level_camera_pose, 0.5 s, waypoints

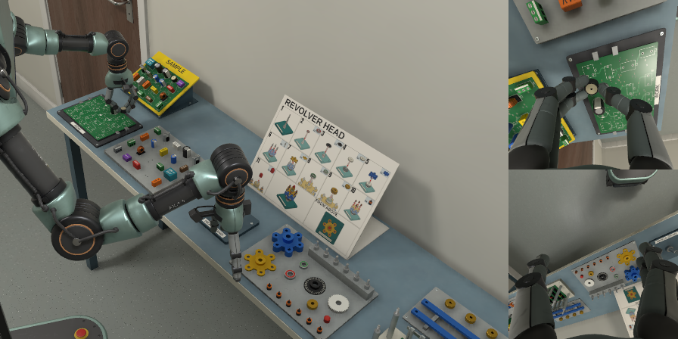R -1 1001 929, 0 100 0, -30 0 95, 126, tips 0 -75 146, 12 74 147, -12 74 147. L -371 1180 1715, 2 100 1, -91 2 -42, 13, tips 0 15 146, 12 -15 147, -12 -15 147. Base. Camera 1245, 4 64 77, 100 -6 0
R500750482500600500470500595126t500500500i500500500m500500500 L407795679502600501409502458013t500500500i500500500m500500500 B500500500

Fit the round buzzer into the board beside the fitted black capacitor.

L403802686501600500402501478000t500491496i500507498m500506498
